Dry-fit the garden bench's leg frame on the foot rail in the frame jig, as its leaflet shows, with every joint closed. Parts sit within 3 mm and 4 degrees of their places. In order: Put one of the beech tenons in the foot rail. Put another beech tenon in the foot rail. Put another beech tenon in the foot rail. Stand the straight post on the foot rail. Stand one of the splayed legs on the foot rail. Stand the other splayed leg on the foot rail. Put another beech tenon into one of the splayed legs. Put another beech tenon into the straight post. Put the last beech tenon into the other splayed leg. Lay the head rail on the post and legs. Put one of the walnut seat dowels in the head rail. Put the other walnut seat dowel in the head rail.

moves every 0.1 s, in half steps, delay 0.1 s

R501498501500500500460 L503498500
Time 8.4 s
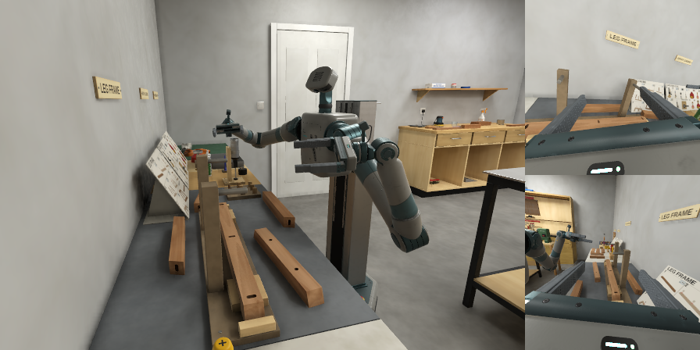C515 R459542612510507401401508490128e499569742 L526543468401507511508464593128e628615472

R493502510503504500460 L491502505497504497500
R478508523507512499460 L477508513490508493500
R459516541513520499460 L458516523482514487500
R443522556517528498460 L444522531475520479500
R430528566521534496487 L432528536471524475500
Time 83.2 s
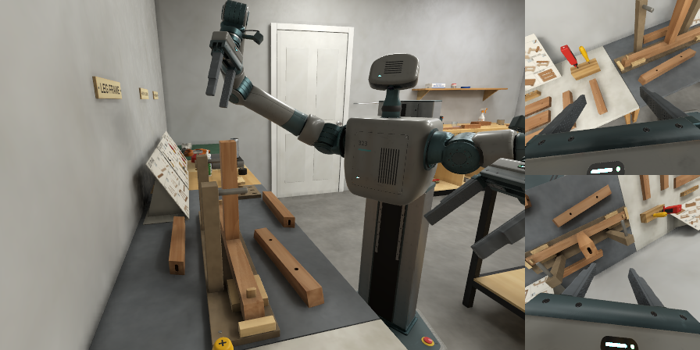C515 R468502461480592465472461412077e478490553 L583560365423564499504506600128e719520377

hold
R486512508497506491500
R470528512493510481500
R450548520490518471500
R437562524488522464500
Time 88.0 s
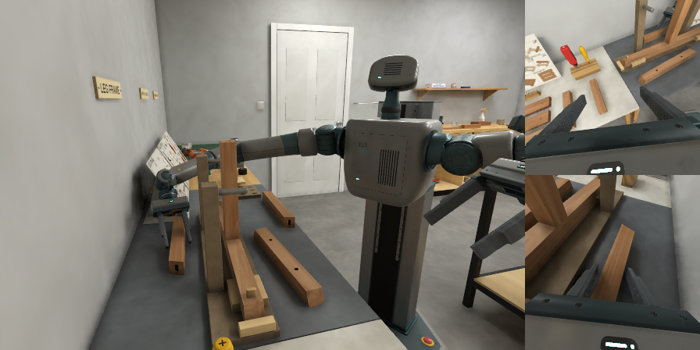C515 R428623472532568434410500457067e469559572 L583560365423564499504506600128e719521377

hold
R503500500499500501460
R501498501500500500460
R501498501500500500460
R500498500499500499490
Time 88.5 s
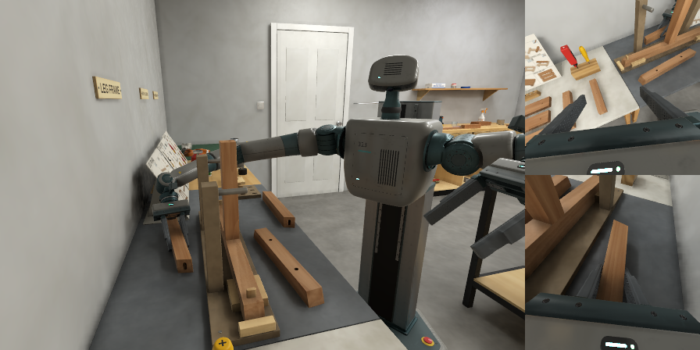C515 R428625471532568434410500457044e469560571 L583560365423564499504506600128e719521377

R501496499499500501490
R503496500499500501490
hold
hold
hold
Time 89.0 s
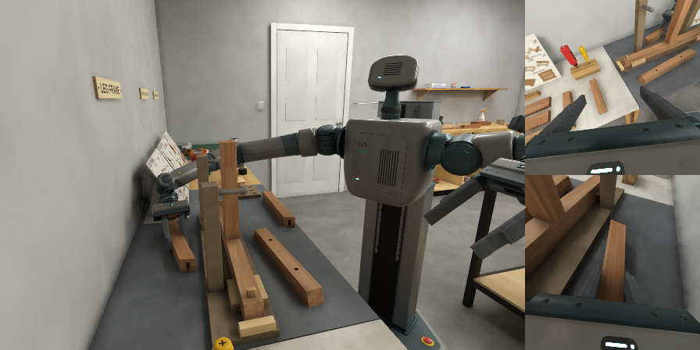C515 R428625471532568434410500456044e469561571 L583560365423564499504506600128e719521377

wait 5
R494466500
R487436498
R480396497
R477372496
R480354497e490438487
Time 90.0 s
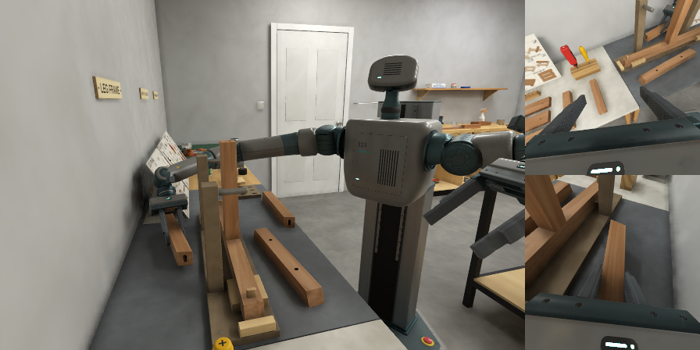C515 R426617471532568434410500456044e468558571 L583560365423564499504506600128e719521377

R487346498
R499344499501500499500
R509342497503502497500
R517342498502502496500
R523342495502500493500
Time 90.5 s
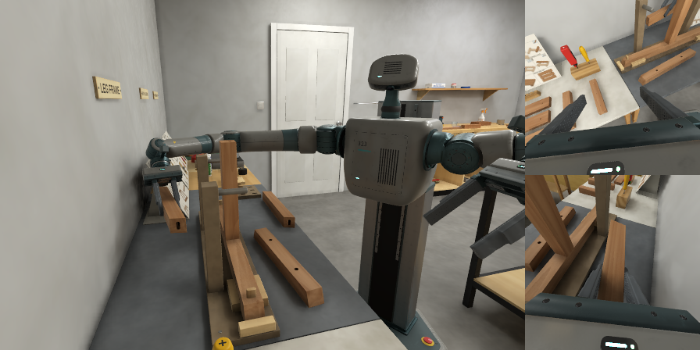C515 R424588470532568434410501457044e467546570 L583560365423564499504506600128e719521377

R530344494502500490500
R538344491503500489500e498438477
R547348489505502485500e499436476
R558350486505502482500e502436479
R568354482505502479500
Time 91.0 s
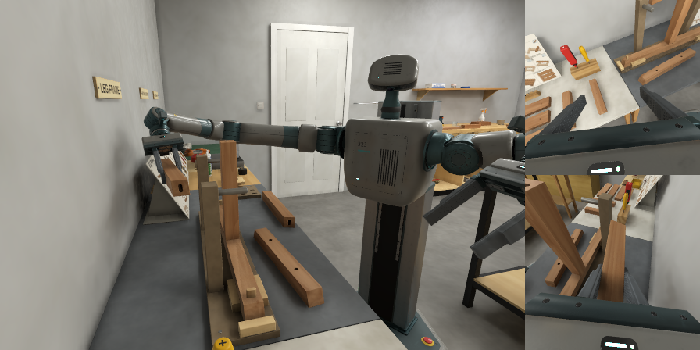C515 R430560468536567435410508458044e467535569 L583560365423564499504506600128e719521377

R578358481506502475500
R583364480508502473500
R590366479508502471500
R596370476509502469500
R598372476508504468500e507448472
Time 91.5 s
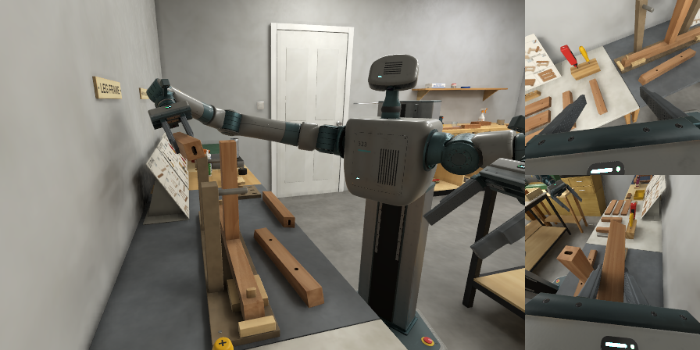C515 R445534464546563438412526461044e467524565 L583560365423564499504506600128e719521377

R601374473510504466500
R604376473510504466500
R608378472511504465500
R611382472510504464500
R611386472510504464500
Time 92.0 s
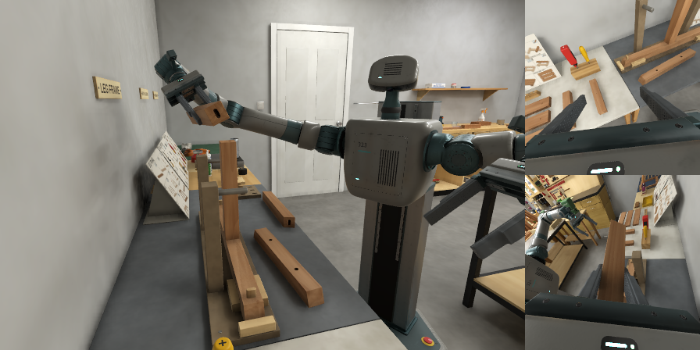C515 R464510459557556440419547466044e469515560 L583560365423564499504506600128e719521377

R608390472510504464500
R603398475510502466500
R591410477508502468500e509466478
R577422483508502473500
R561438486505502479500
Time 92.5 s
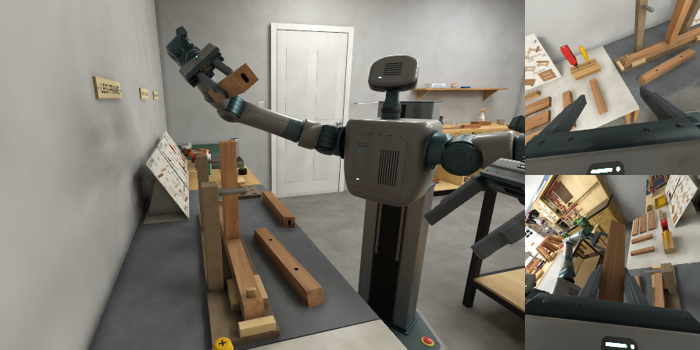C515 R483491453567546442431566471044e470508556 L583560365423564499504506600128e719521377

R540456493503502486500
hold
hold
hold
R503496503
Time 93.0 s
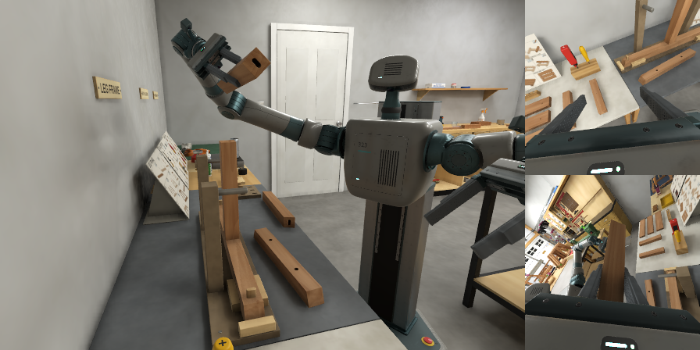C515 R490485451570541442436572473044e471505555 L583560365423564499504506600128e719521377

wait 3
R501498504
hold
hold
R501498504 B499501497
B498505490
B496512478
B494518466
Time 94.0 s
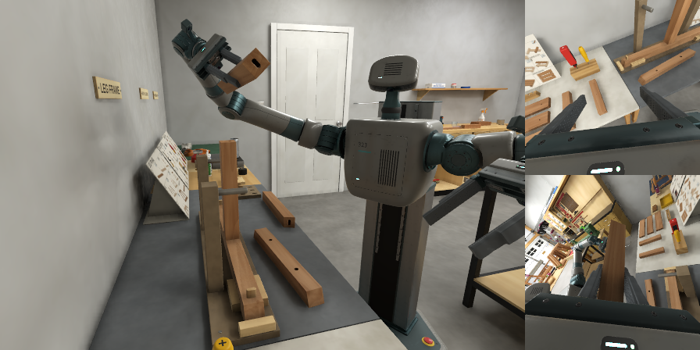C515 R489485453569541441435572474044e473506556 L582560365423564500505506600128e718521376

B491524455
B490529445
B488534436
B488538429
B487540424
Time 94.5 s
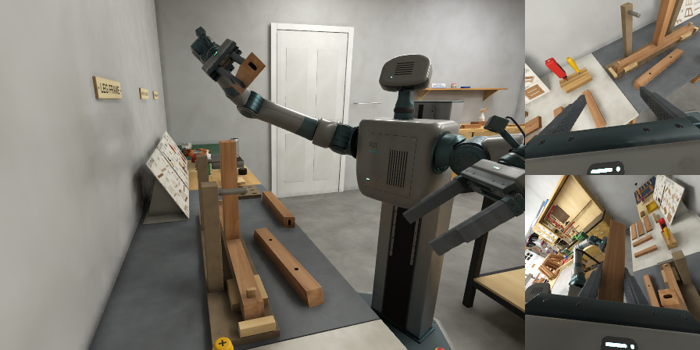C515 R493485471558541430432572485044e494506575 L569560368424564513522506597128e705521356

B487542420
B486543418
B486543419
B486542421
B487540425
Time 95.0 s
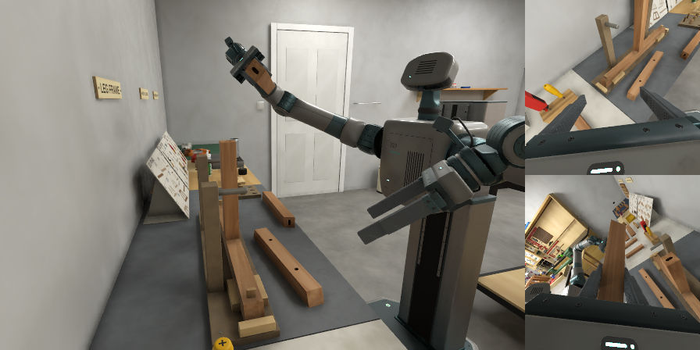C515 R505485498536541416431572505044e535506598 L548560378431564534548506587128e676521327

B488537430
B490532438
B491527447
B492522458
B494517469
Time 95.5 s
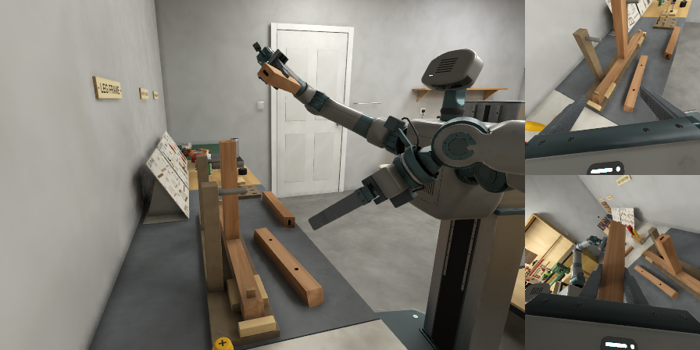C515 R520485517515541410434572522044e573506607 L534560390441564549568506573128e645521311

B496510480
hold
hold
hold
hold
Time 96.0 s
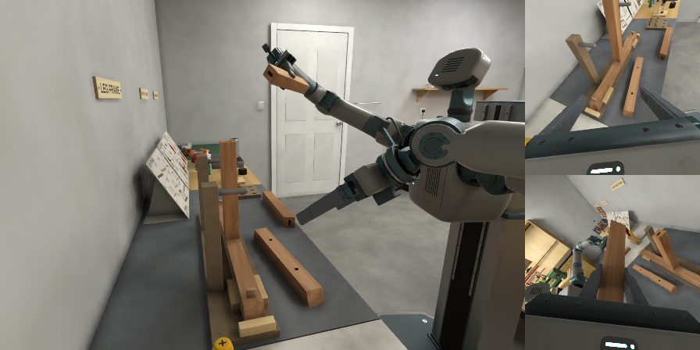C515 R525485521509541409435572526044e584506608 L531560394444564553572506569128e637521308

hold
R506498495 L504496499500502503460
R505506473497500494500 L504488504500508511460
R506516445495502489500 L504478507498516521460
R507526408492502483500 L505468511496524534482
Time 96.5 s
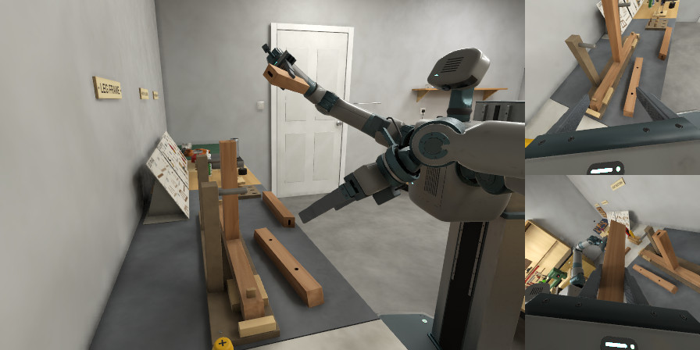C515 R525486521509541409436572526044e584506608 L531559394444563553573507568095e637522308

R509534381489504480500 L508460514496530545500
R511538366487504477500e468522481 L509454516494536552500
R513542359485504475500e464524476 L512448519495538556500
R514542358487504474500e459522468 L512446519494540558500
R513544356487504474500e452524460 L514446520494542558500
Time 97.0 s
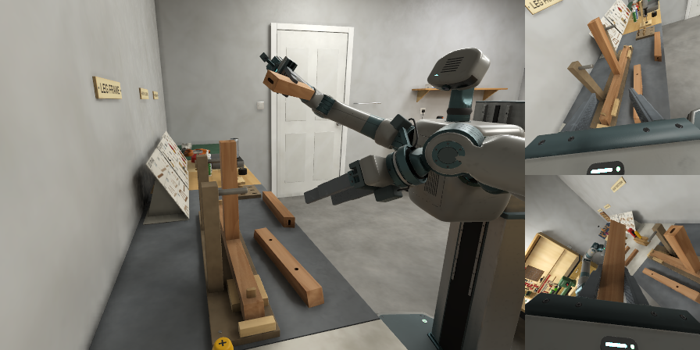C515 R526492499512533407446581522044e579510606 L532552397440549563580530553077e640538306

R511544355487504474500e449524455 L515446519494542558500
R510544356487504474500e445524447 L516446520495542559500
R510544356485504473500e442526442 L518446522495542559500
R513544356485504473500e441530437 L519448520495542559500
R513542356484504474500e438530429 L519446520495542559500
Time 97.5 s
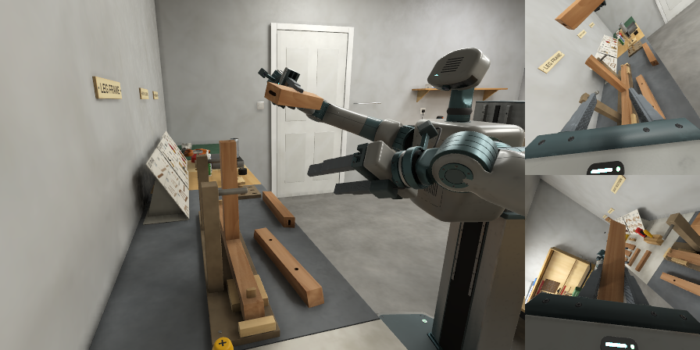C515 R527501472514523404461591516044e570514598 L534543400444530578573561529077e640550306

R510544356487504474500 L521448519495540559500
R510544356487504474500 L521448519495540559500
R510544356487504474500 L522448520495542559500
R510544356487504474500 L523450522494542561500
R509542357484504474500 L523452522494542558500
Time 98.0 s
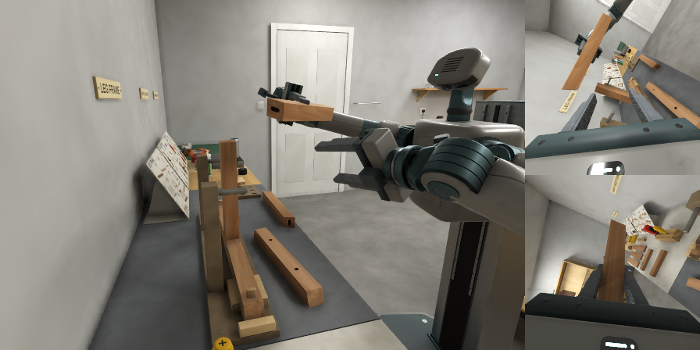C515 R529510443515511402478597508044e559520583 L537533403459514590550586510077e634559308

R508540363485504475500 L522454520494538555500
R510538370487504477500 L522458518494536549500
R509534384488504478500 L519464515496532545500
R507530400491504481500 L518468513497528538500
R507522420492502486500 L514474512496522531500
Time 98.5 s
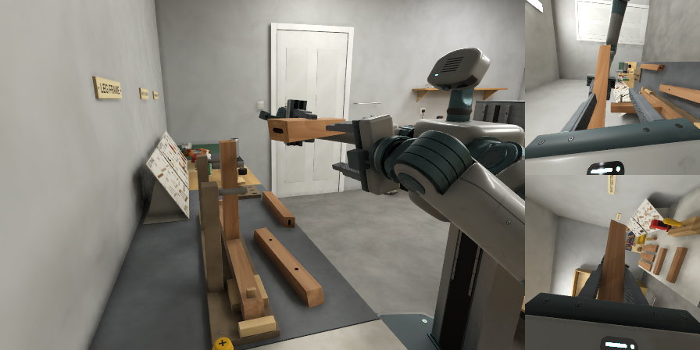C515 R530518417514500401493600499044e549530564 L541525406479506598518598498077e616574315

R505516438495502489500 L512480510498516524500
R505508462496502493500 L510486507498510516500
R503504480 L507490504500506508500
hold
R503496500499500499500
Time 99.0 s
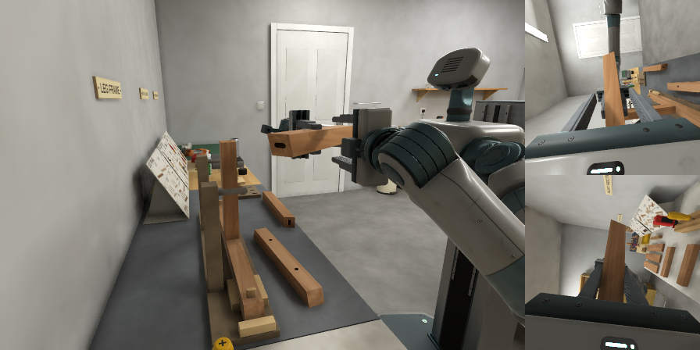C515 R530522405512495401501600496044e545536554 L542522408489505599502600495077e607577320

hold
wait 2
L503498503
hold
R504496504 L503498506
hold
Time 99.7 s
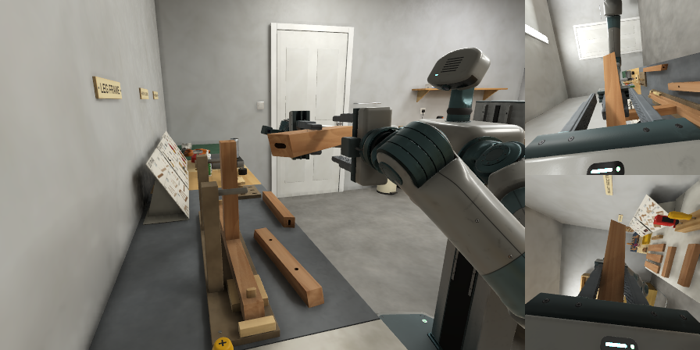C515 R530522405512495401501600495044e545537553 L542522408490505599501600495077e607577320

R503496506 L503498506
hold
hold
hold
L501498524e490498504
L497500547499500501500e478498509
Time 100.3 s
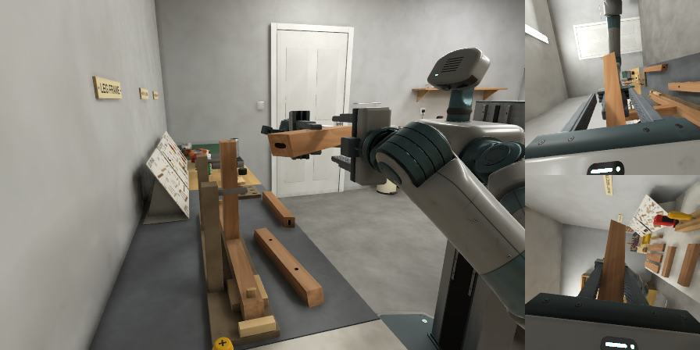C515 R530522405512495401501600495044e545537554 L542522408490505599501600495077e607577320

L495502568
L492502579499500501479
L493502578
L495500571
L497500558
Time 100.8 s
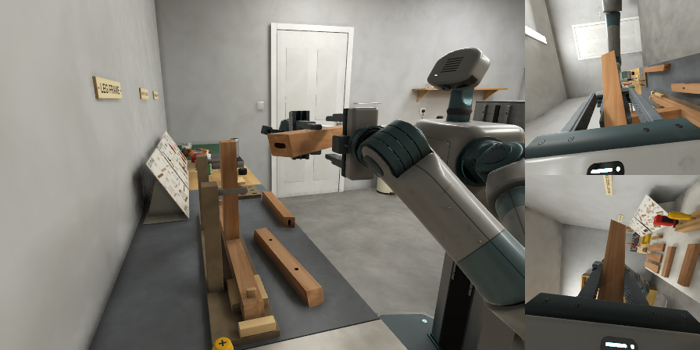C515 R530522405512495401501600495044e545537554 L541522419490506599501600494077e601577323

L499500545
L499500531
hold
hold
L503498503500500500460
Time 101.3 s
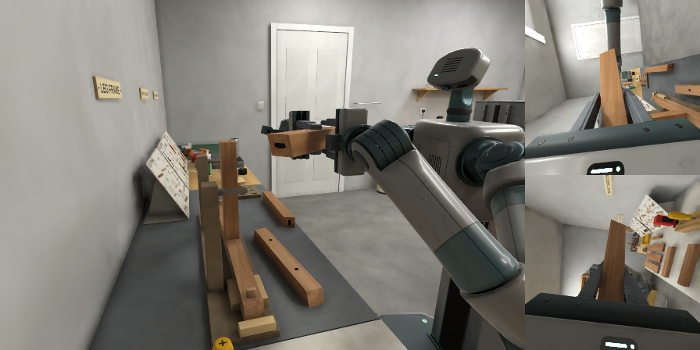C515 R530522405512495401501600495044e545537554 L540523427490506599501600494056e597577325

L503498503500500500460
L503498503500500500490
L503496503500500500490
L503496503499500501490
hold
hold
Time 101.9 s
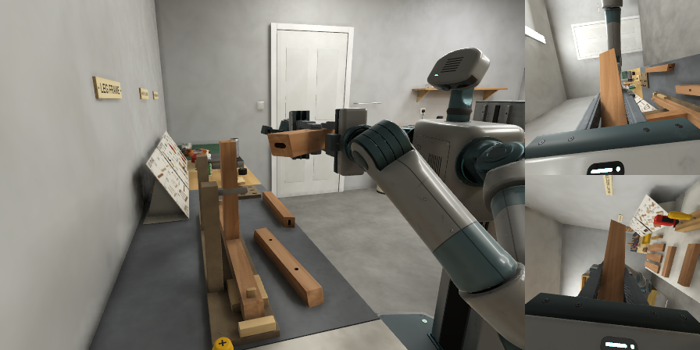C515 R530522405512495401501600495044e545537554 L540523427490506599501600495043e597578326

hold
hold
hold
R504498502500500500534
hold
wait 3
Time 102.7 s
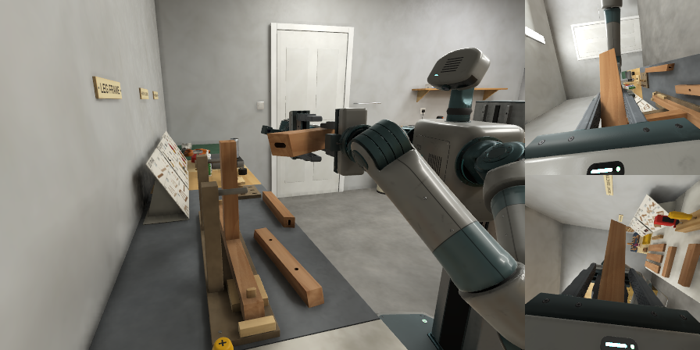C515 R531522405512495401501600495078e545537554 L540523427490506599501600494043e597577326

hold
R498500532
R495502565501500501500
R491506604503500503500
R492510629507500507500 L501500504497498500500
R497520643512502516500 L494512497486496502500
R503530649522504526500 L483526488470492506500
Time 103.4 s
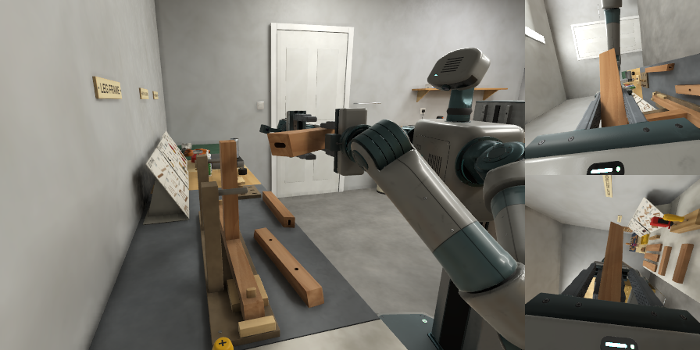C515 R529523417512496401500600496078e548537564 L540523427490506599501600494043e597577326

R508538652529504533500 L471542478454488510500
R510544653534504539500 L461554471442484514500
R511546655537504542500 L456564465433480516500
R509548656538506544500e590424610 L452566460427478516500
R509548656538506544500e596430605 L450566456426478518500
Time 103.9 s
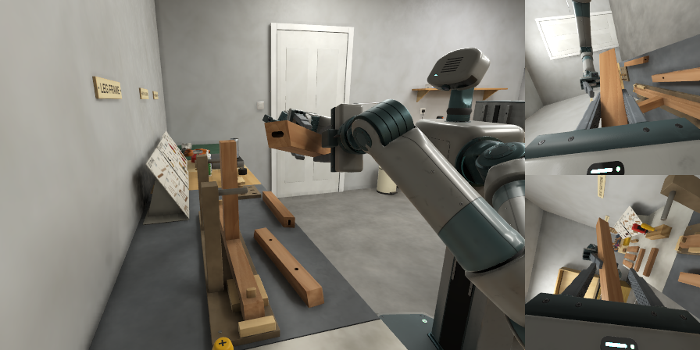C515 R529530445507515401480597513078e561527589 L534531424482532593497594467043e596567323

R509548659538506544500 L450564453426478518500
R509548659538504544500 L450564453426478518500
R508546657540506545500 L451562450425478516500
R508546657540506545500 L451560450425478516500
R508546657540506545500 L451558448425478516500
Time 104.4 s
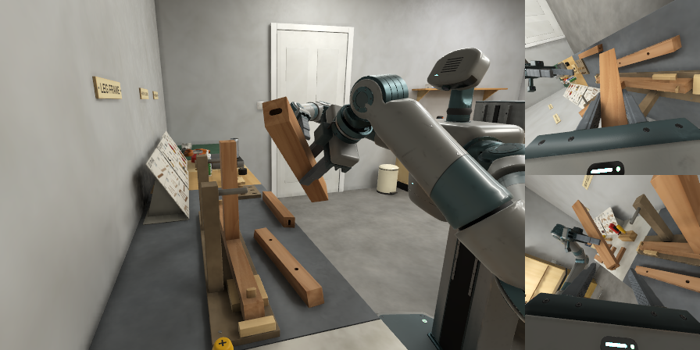C515 R531540475495539408454581537078e580516609 L524545415465568564496567426043e590555324

R507546659538506544500e608494574 L451556448426478518500
R505544657538506544500e608504568 L453554448426478518500e449462539
R504544659538506544500e608516566 L453550448426478518500e452452534
R505542657538506544500e607530561 L453548448425480516500e458442534
R507542659538506544500e610538559 L455546446425480516500e461434537
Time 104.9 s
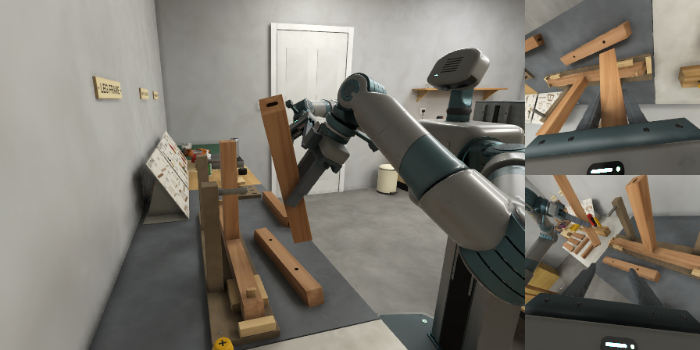C515 R531549505477556421436553556078e602515624 L514557405450585520503525403043e581547330

R505540657538506544500 L456544448426480518500e461434537
R505538652537506542500 L459540451430480516500e459432544
R504536644537506539500 L460536455434482515500e459434547
R503532629533506535500 L454538466447486511500e462440547
R504528612529506531500 L447540479462490509500e466450543
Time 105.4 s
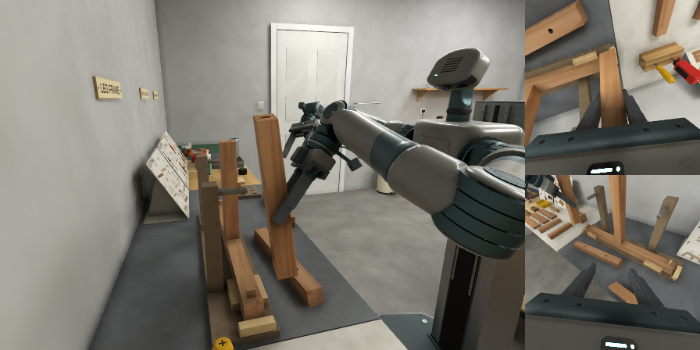C515 R532557535456564437428518567078e623525635 L505566395443577473517478404043e573535337

R504522589523504525500 L448538491e471470539
R504516571518504519500 L455530499
R503508544512502513500 L470520503
hold
L496504501
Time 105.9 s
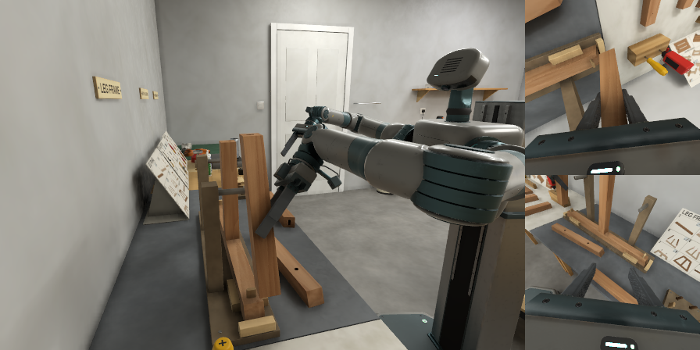C515 R532561552444564447429496570078e636534638 L496573393442569457522463410043e568529343

hold
R503498500
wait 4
R502498496 L503494497
hold
hold
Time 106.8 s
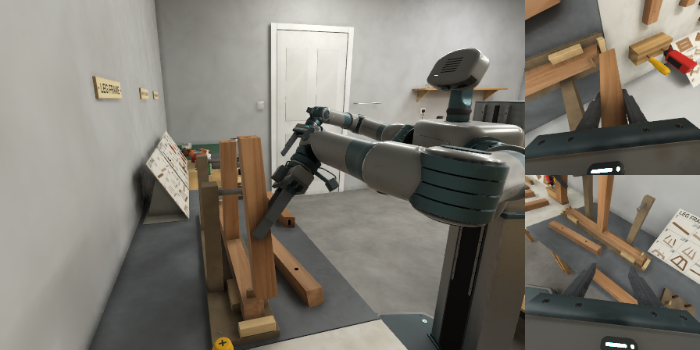C515 R532561553443564449429494570078e637535639 L495574393442569458522463410043e568529344

hold
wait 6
Re497488500 L488500517499500501500
L475502535
L463506551
R503500500 L460512554
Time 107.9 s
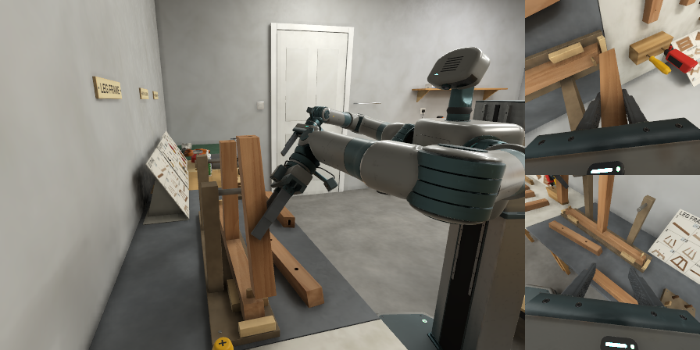C515 R532561553443564449429494570078e637534639 L493574395441569457522463410043e566528345

L469516543
L479518528
L491514514
hold
hold
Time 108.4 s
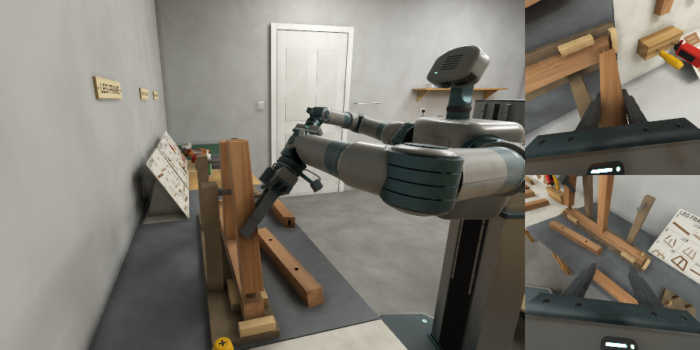C515 R532562553443564449429494570078e637534639 L487577402442569457522462410043e560530353

L503498500501500501500
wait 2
L503496497
hold
L503498497
L503504497
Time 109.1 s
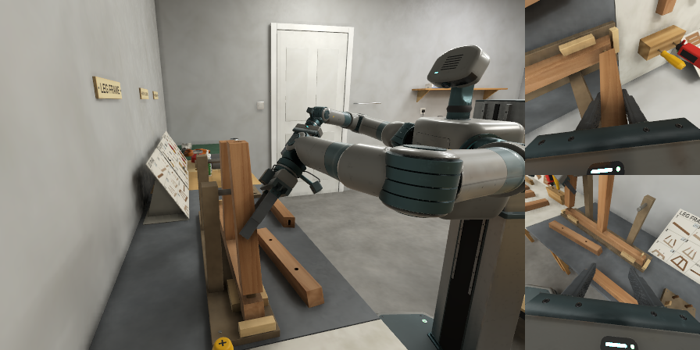C515 R532562553443564449429494570078e637534639 L487578403441569457522463410043e560530353

L503508497
L503510497
L503512500
L503512500
L503512500
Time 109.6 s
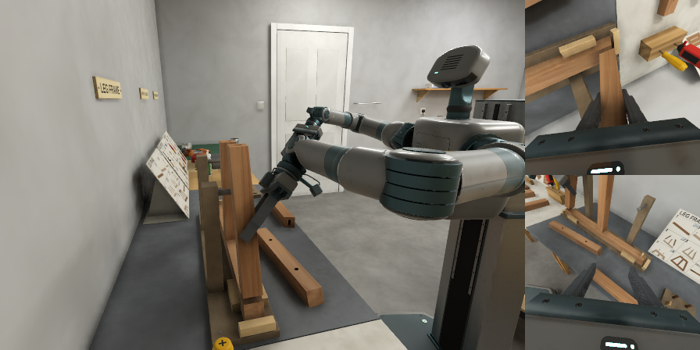C515 R532562553443564449429494570078e637534639 L487580402441569457522463410043e560531353

L503512500
L501512499
L503512497
L503512497500500500525
L504510499
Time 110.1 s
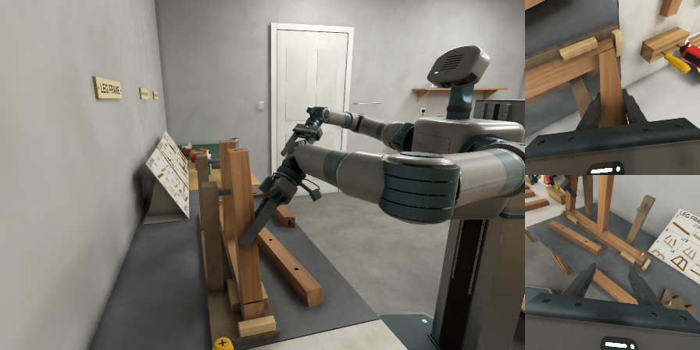C515 R532562553443564449429494570078e637534639 L487583402441569457522463410048e560533353

hold
hold
hold
hold
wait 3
L500500497
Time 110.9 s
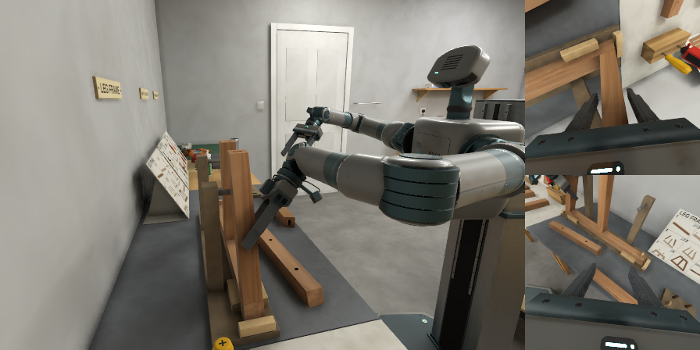C515 R532562553443564449429494570078e637534639 L487584403441569457522463410068e560534353

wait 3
L504496499
R500506497500494500500 L521478511
R497514497500490500500 L539456524e498446513
R493526496499482499500 L562430540504498502500e501406521
R492532497500478497500 L578416545508492500500e508370529
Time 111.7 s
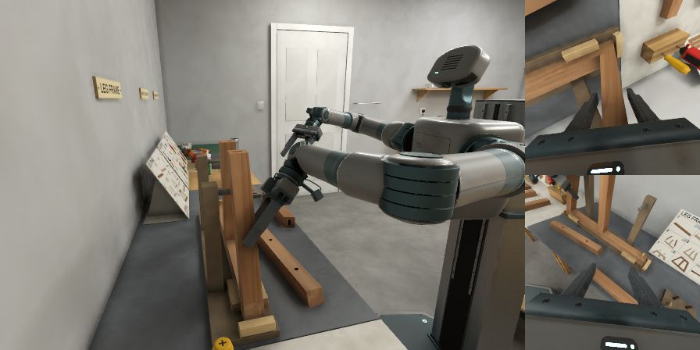C515 R532562553444564447428494569078e637534639 L489583404441569457522463410068e560532353

R490538498500474497500 L581424534524478499500e519372518
R489540497501472499500 L573446514540464496500e528408495
R487546495501468499500 L561470495554452493500e533454471
R486548494501466499500 L550486483561446492500
R485550495501466499500 L544492480562444493500
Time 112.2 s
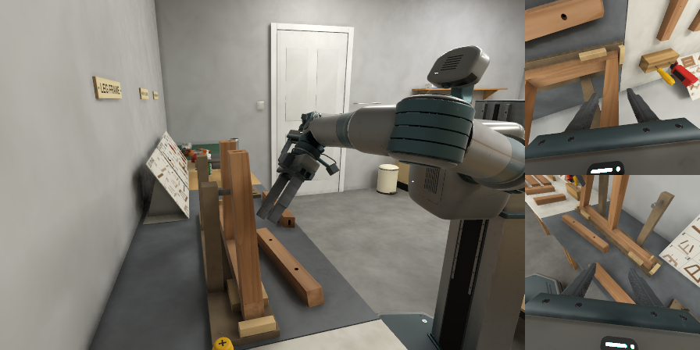C515 R530570553455565439417495556078e632533638 L503570409447575461535478409068e564512354

R486552497501466499500 L543494479564444495500
R487552498501464499500 L543492481564444495500
R487552498501464499500 L540490481564444495500
R487552498500464497500 L540490481564446495500
R486552500500464497500e429492477 L537492481562446493500
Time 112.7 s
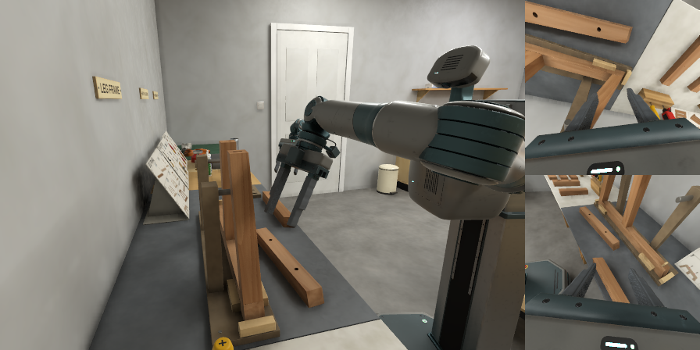C515 R526580552471566431406496535078e623532636 L510569406461590480566511426068e572515343

R486552500500464497500e427498475 L539490483564446495500
R486552500501464499500e424502472 L536488483564444495500
R486552500501464499500e422508469 L536486483562444496500
R489552500501466499500e422506467 L536486483561444495500
R489550500501466499500e423510465 L534486484562446493500
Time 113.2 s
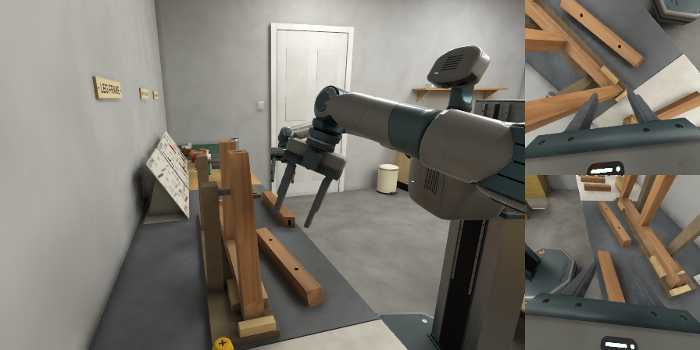C515 R524590553490566426401498511078e610532631 L517567403467594506587533464068e584522329

R490548501501468499500 L534484484564446495500
R489542502501470499500 L533484483564446495500
R490540501501472499500 L532484481562446496500
R491538503501474499500 L532482481562446496500
R493538501501478499500 L529480481562446496500
